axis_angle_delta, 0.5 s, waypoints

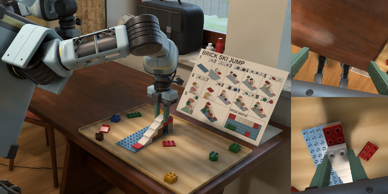R 462 -438 81, 1 0 -100, -7 -100 0, 31. L 431 32 245, 0 0 -100, 0 -100 0, 110. Base. Camera -591 -1144 711, 74 55 -39, 60 -80 2

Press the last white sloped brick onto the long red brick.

right position: 0.0 0.0 -0.1; rotation: 0.82 0.20 -0.54 0.1; gripper: 4.2
left position: 0.0 0.0 0.0
base: 0.0 0.0 0.0
